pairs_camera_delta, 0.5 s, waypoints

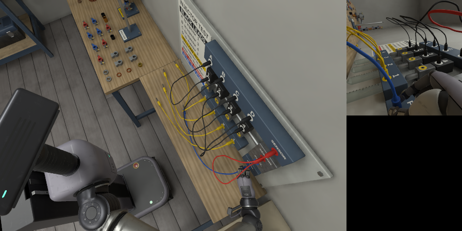R 288 226 826, 33 -47 82, -38 -86 -34, 4, tips 14 28 105, 13 52 106, 6 37 53, -8 36 47. Base. Camera 1819, -8 -38 -92

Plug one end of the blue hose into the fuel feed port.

position x=-10 y=+5 z=+0 rotation rx=+4.7 ry=+11.9 rz=+4.8 grip=+6 thumb thumb_x=-1 thumb_y=-4 thumb_z=+0 index index_x=-1 index_y=+3 index_z=+0 middle middle_x=+0 middle_y=+0 middle_z=+3 ring ring_x=+0 ring_y=-1 ring_z=+4 | base forward=+0 left=+0 turn_left=+0.0
